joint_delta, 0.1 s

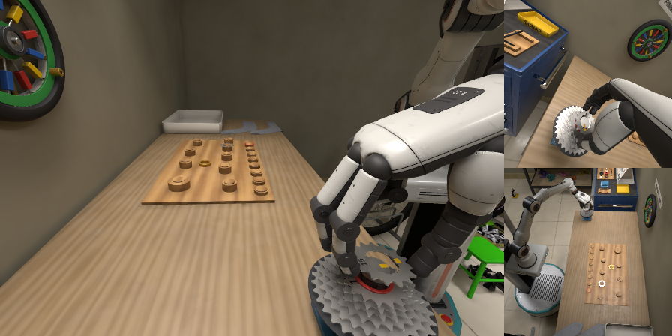R joints -66 38 68 -62 77 64, 466 613 137, 2 0 -100, 100 -8 2, 57, tips 21 27 177, 34 105 178, 9 106 178, -15 60 81, -31 59 74. Torso joints 476. Base. Camera 611 808 319, 1 -92 -39, -100 -3 3

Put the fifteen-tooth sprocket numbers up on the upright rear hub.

R501504499499500504486t500506499i499498500m500496500r500500499l501499501
